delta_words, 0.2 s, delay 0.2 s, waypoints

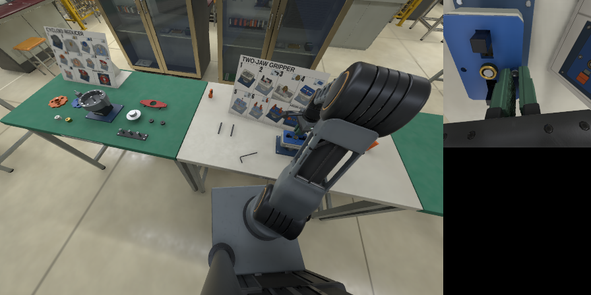R 368 563 423, 1 100 1, 1 -1 100, 9. Base. Camera 661, 0 86 51, 100 0 0

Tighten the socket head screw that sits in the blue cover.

R left 1 near 5 cw 24 close 9 B500500500
